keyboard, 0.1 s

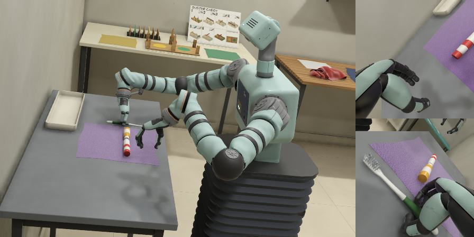R -105 810 1789, 0 100 0, 10 0 -99, 18, tips 13 17 91, 14 60 91, 5 37 62. L 14 696 1401, -1 100 0, 100 0 8, 37, tips 13 -14 104, 17 -64 105, 4 -65 105. Base. Camera 811, 6 38 92, 99 -16 0

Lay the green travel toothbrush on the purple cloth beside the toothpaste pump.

R> f1 x6 thumb 0 1 0 index 1 -1 0
